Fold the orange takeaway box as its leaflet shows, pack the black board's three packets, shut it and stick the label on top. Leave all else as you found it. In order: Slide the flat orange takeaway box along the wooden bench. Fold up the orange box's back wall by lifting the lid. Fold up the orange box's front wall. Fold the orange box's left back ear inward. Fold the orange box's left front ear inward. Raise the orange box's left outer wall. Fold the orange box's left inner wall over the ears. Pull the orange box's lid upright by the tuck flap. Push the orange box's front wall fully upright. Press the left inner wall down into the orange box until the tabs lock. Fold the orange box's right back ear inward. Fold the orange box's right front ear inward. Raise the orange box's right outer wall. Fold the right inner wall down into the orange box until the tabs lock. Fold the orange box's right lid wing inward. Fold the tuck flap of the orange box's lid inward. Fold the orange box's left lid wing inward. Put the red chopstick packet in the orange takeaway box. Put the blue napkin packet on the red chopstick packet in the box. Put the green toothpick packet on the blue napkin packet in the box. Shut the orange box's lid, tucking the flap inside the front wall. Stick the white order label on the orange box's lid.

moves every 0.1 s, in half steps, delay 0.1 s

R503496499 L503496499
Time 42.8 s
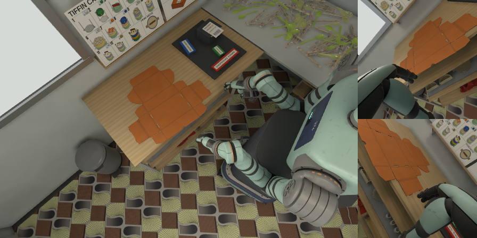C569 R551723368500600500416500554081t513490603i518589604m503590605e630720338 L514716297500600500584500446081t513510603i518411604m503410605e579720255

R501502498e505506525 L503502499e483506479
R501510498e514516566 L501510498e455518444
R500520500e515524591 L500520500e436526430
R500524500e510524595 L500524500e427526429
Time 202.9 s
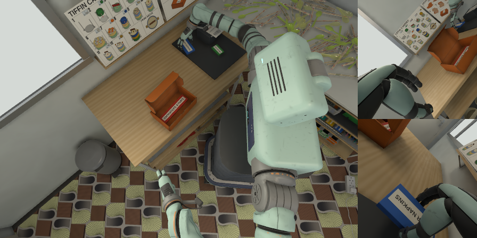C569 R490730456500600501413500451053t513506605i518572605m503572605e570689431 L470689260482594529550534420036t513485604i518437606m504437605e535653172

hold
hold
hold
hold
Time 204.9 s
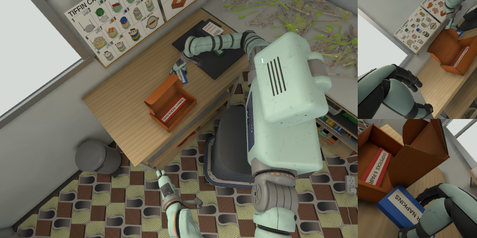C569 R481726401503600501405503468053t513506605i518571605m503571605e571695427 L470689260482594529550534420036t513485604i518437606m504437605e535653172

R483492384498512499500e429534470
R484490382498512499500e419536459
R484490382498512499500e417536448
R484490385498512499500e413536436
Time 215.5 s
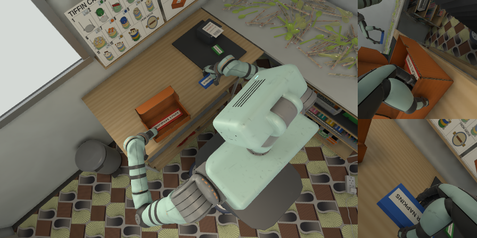C569 R522722391504600496432505573053t514506605i518571605m503571605e604708372 L442740320474593527425498434004t512473604i520457605m503455605e449710226

L533494545
Rt499510500i499494500 L531496540501498498500
L528496535
L520496528
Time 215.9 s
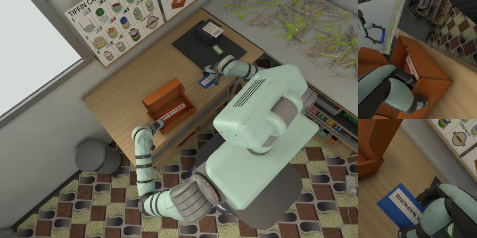C569 R522722391504600496432505573053t514506605i518571605m503571605e604708372 L450740332474593527426498433004t512473604i520457605m503455605e450713236

L512498515
L505496503
hold
hold
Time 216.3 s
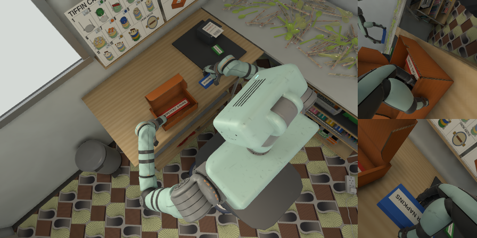C569 R522722391504600496432505573053t514506605i517571606m503571605e604708372 L453740336474593527426499433004t512473604i520457605m503455605e451714240

Lt503481493i497512494m501506497
Lt501493498i499504498m500502499
Lt500501500i499499500m500499500
Lt499501500i499498500m500498500
Lt499501500i500498500m500498500
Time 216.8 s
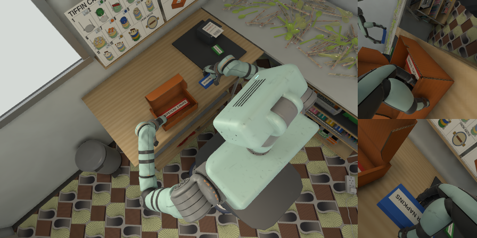C569 R522722391504600496432505573053t514506605i517571606m503571605e604708372 L453740336474593527426499433007t513474605i520456605m503454605e451714240

Lt500501500i500498500m500498500
Lt500504499i500493500m500493500
Lt500510499i500487500m500488500
Lt500511499i500484500m500486500
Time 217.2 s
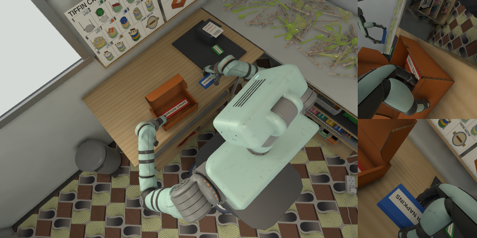C569 R522722391504600496432505573053t514506605i517571606m503571605e604708372 L453740336474593527426499433015t512477604i520451605m503449605e451714240

Lt500506500i498488500
Lm500494500
hold
hold
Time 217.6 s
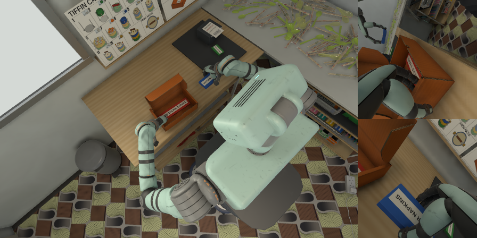C569 R522722391504600496432505573053t514506605i517571606m503571605e604708372 L453740336474593527426499433036t512485604i518437605m503437605e451714240

hold
L503490495
L511456483
R498498492500502500500t499511499 L517418470e472478489
R487504458500506500500 L506406458e463466480
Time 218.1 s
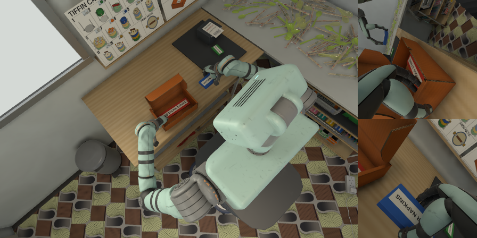C569 R522722391504600496432506573053t514506605i517571606m503571605e604708372 L454736335474593527426499433036t512485604i518437605m503436605e449712239

R472510422500510500500 L490406450501496496500e456454469
R459512409502512501500 L471406453502488482500e456450464
R451510411500510500500 L455408459504480469500e462452463
R442506421 L447408468506472458500e471456464
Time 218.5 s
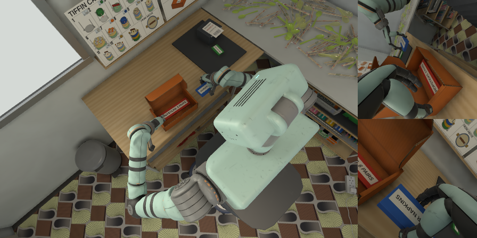C569 R516724377503600496438505578053t513506604i517571606m503572605e595714367 L452716325478594527429503430036t512485604i518437605m503436605e441703233

R431500431500502500500 L444408473507468452500
R423498438 L443408474507466452500
R420498443 L444414476508468455500
R415500454e417488484 L467446485506480473500
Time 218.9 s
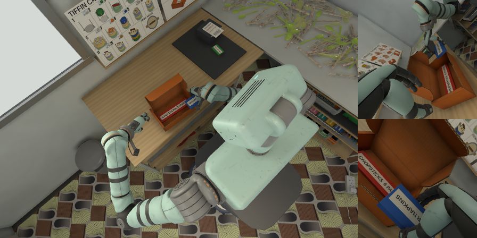C569 R500726361504600496440505580053t513506604i517571606m503572605e575720357 L441696319504596529452527417036t512485604i518437605m503436605e435693225

R411502468501500503500e424474507 L492480495
R410512491504500505500 L502494501501498498500
R416518507506500509500
R450512510505498508500 L503496499
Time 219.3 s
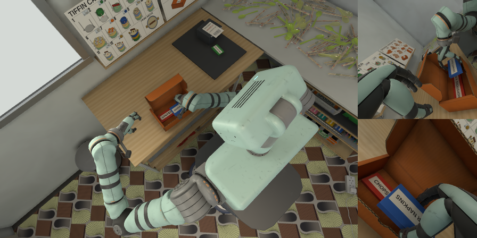C569 R480727354503600498440504580053t513506604i517571606m503572605e557715356 L436690317513594532464534413036t512485604i518437605m503436605e434691222

R487502506
hold
hold
hold
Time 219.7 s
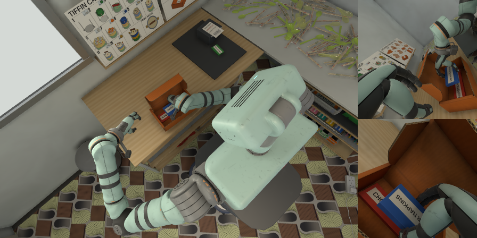C569 R473729355500600500439500580053t513506604i517571606m503572605e554712359 L436689317513594532464535414036t512485604i518437605m503436605e434691222

hold
L502498501
L503498502
hold
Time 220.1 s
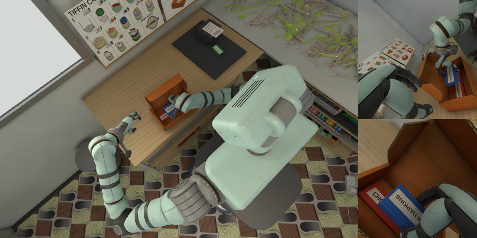C569 R473729356500600500439500579053t513506604i517571606m503572605e554712360 L436690317513594532464535414036t512485604i518437605m503436605e434691222

hold
hold
R496520507
R488544514
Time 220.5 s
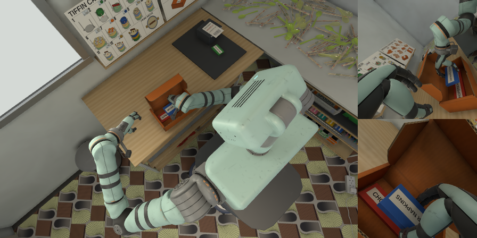C569 R473730356500600500439500579053t513506604i517571606m503572605e554712360 L436690317513594532464535414036t512485604i518437605m503436605e434691222

R490552515
R496552509t501510500i501494500m500495499e505492515
R499542504
R502528501
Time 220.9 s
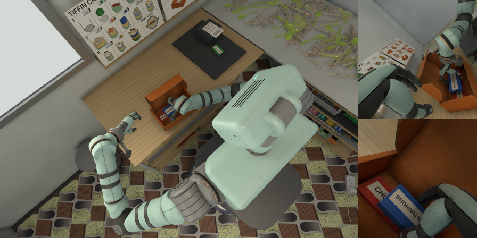C569 R471741358500600500439500580053t513506604i517571606m503572605e555711363 L436690318513594532464535414036t512485604i518437605m503436605e434691222

R503514499
hold
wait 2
Rt500506500i500497500m500498500
Rt499500500i500499500m500499500
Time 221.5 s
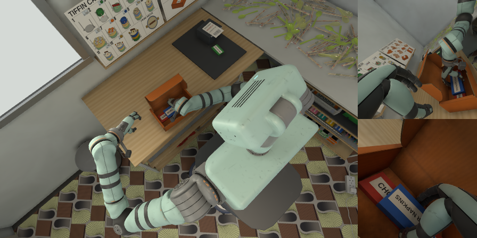C569 R470745359500600500439500579054t513505604i518571606m503571605e556711363 L436690317513594532464535414036t512485604i518437605m503436605e434691222

Rt500499500i500501500m500501500
Rt500499500i500502500m500502500
Rt500498500i500503500m500503500
Rt500498500i500503500m500503500
Rt500493500i500507500m500508500
Rt500495500
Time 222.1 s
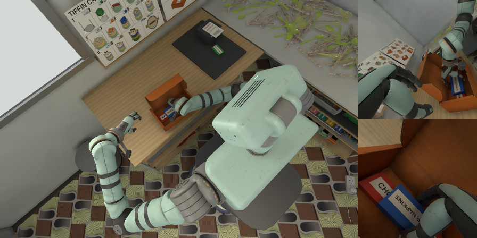C569 R470745359500600500439500579059t513503604i518574606m503574605e556711363 L436690317513594532464535414036t512485604i518437605m503436605e434691222

hold
hold
hold
hold
R503486499
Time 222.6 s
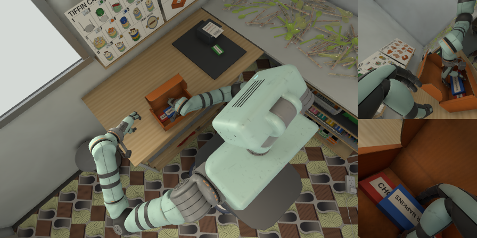C569 R470745359500600500439500579071t513497604i518580606m503581605e556711363 L436690317513594532464535414036t512485604i518437605m503436605e434691222

R503468499
R508442495
R517414489e488498492
R541416481497500498500e498500499
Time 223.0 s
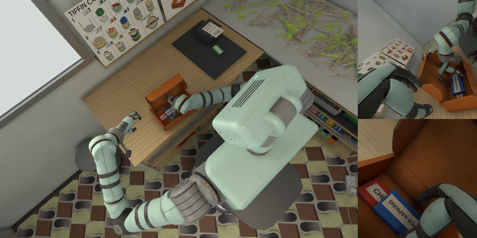C569 R471736358500600500439500580071t513497604i518580606m503581605e555711362 L436690317513594532464535414036t512485604i518437605m503436605e434691222

R575444473494500494500e528522487
R599472483494500494500e556538477
R609488509e578536486
R607496534e592520510
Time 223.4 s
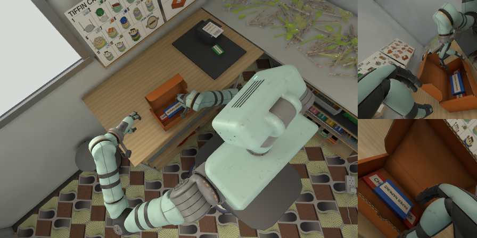C569 R488726354502600496439504579071t513497604i518580606m503581605e561715360 L436690317513594532464535414036t512485604i518437605m503436605e434691222

R601500554499502497500e597502530
R592500567499506497500e597488537
R584500576501514498500e592482531
R570500584501530498500e567484518
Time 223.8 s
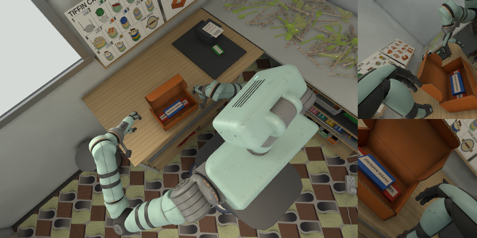C569 R509726367502600496442505581071t513497604i518580606m503581605e583717365 L436690318513594532464535414036t512485604i518437605m503436605e434691222

R552500592501546498500
R539500594504558498500
R530502593504562498500 L500498500
R526502591503562499500e463518476
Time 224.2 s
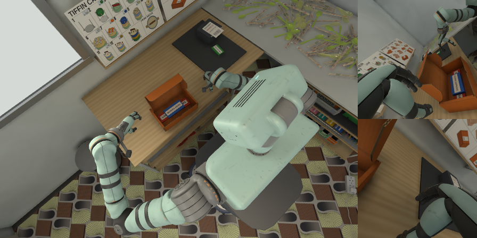C569 R520726387501600496475504597071t513497604i518580606m503581605e593715366 L436690318513594532464535414036t512485604i518437605m503436605e434691222

R526502591504564498500e454514479
R528502592504564498500
R526500591506564499500
R528500590506564499500e433498497
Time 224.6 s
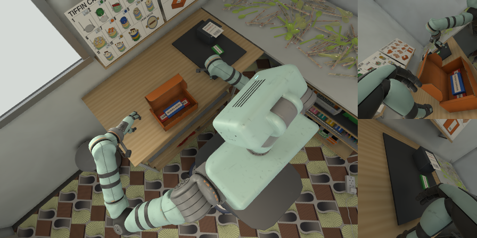C569 R527727408500600496523504597071t513497604i518580606m503581605e584718362 L436690318513594532464535414036t512485604i518437605m503436605e434691222

R528500590506562499500e426490500
R526500591506562499500e428476515
R525502593506562499500e433462533
R525510597504554498500
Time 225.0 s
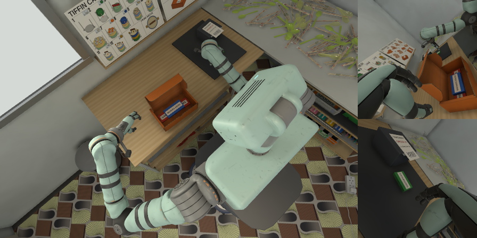C569 R533728428500600498566502575071t513497604i518580606m503581605e568715363 L436690318513594532464535414036t512485604i518437605m503436605e434691222

R522520602503540499500
R518530605504524501500
R514536602
R514528578
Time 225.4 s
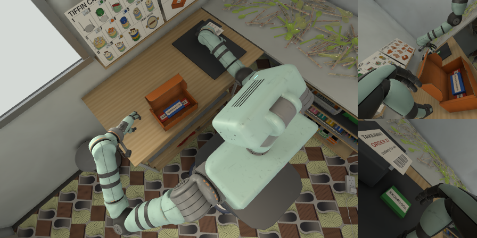C569 R537733448500600499583500556071t513497604i518580606m503581605e563702377 L436690318513594532464535413036t512485604i518437605m503436605e434691222

R510510535502500501500
hold
hold
R501496498502500501500
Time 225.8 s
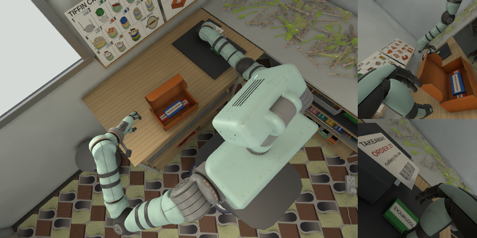C569 R538737459500600499583500555071t513497604i518580606m503581605e563693385 L436690318513594532464535414036t512485604i518437605m503436605e434691222

R506504502
R514514504
R515524503
R510530499
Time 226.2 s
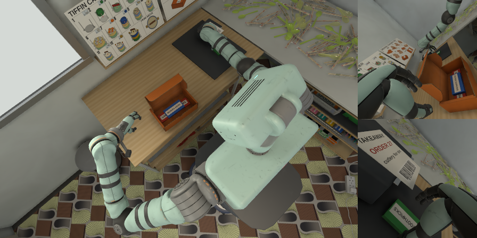C569 R540739460500600500583500555071t513497604i518580606m503581605e564693385 L436690318513594532464535413036t512485604i518437605m503436605e434691222

R504528498
R499526497
R501518498
hold
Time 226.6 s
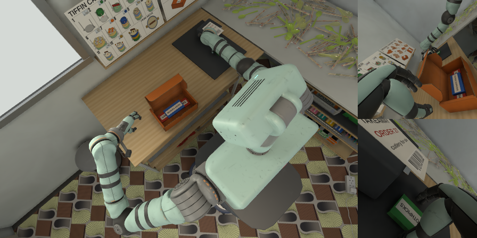C569 R540746460500600500583500555071t513497604i518580606m503581605e563693385 L436690318513594532464535413036t512485604i518437605m503436605e434691222

hold
hold
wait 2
R502496494
hold
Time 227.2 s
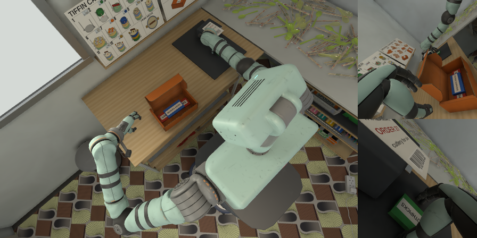C569 R541747460500600500583500555071t513497604i518580606m503581605e563693385 L436690318513594532464535413036t512485604i518437605m503436605e434691222

hold
hold
Rt500506500i500496500m500495500
hold
Rm500495500
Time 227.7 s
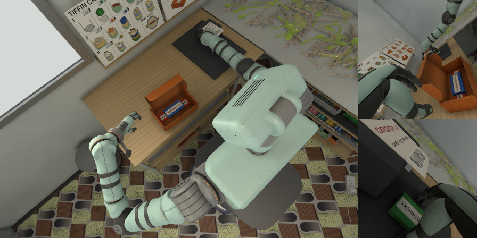C569 R541747459500600500583500555066t513500604i518578606m503579605e563694384 L436690318513594532464535413036t512485604i518437605m503436605e434691222

Rt500505500i500496500m500495500
Rt500505500m500495500
Rt500505500i500496500m500495500
Rt500505500i500496500m500495500
